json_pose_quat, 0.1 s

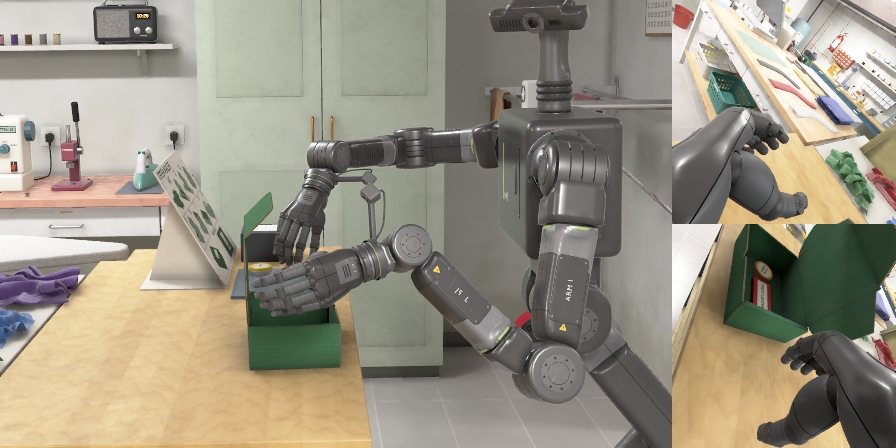R 460 -176 112, 13 -5 -99, 41 91 1, 75, tips 15 1 125, 21 91 126, 4 92 126, -12 92 122, -27 94 107. L 515 337 190, 92 -28 -27, -30 -96 0, 62, tips 15 -9 124, 21 -85 125, 4 -86 125, -13 -86 122, -27 -88 110. Base. Camera 468 1941 581, -3 -98 -19, -100 4 -1
{"right": {"position": [0.460, -0.176, 0.112], "rotation": [0.069, 0.210, 0.975, -0.009], "gripper": 0.075, "thumb": [0.015, 0.001, 0.125], "index": [0.021, 0.091, 0.126], "middle": [0.004, 0.092, 0.126], "ring": [-0.012, 0.092, 0.122], "little": [-0.027, 0.094, 0.107]}, "left": {"position": [0.515, 0.337, 0.190], "rotation": [0.091, 0.787, -0.118, 0.599], "gripper": 0.062, "thumb": [0.015, -0.009, 0.124], "index": [0.021, -0.085, 0.125], "middle": [0.004, -0.086, 0.125], "ring": [-0.013, -0.086, 0.122], "little": [-0.027, -0.088, 0.110]}, "base": [0.000, 0.000, 0.000]}

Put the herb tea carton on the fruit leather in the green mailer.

{"right": {"position": [0.447, -0.217, 0.108], "rotation": [0.064, 0.128, 0.990, -0.001], "index": [0.021, 0.092, 0.126], "middle": [0.004, 0.091, 0.126], "ring": [-0.012, 0.093, 0.122]}, "left": {"index": [0.021, -0.084, 0.125], "middle": [0.004, -0.085, 0.125], "little": [-0.027, -0.087, 0.110]}}
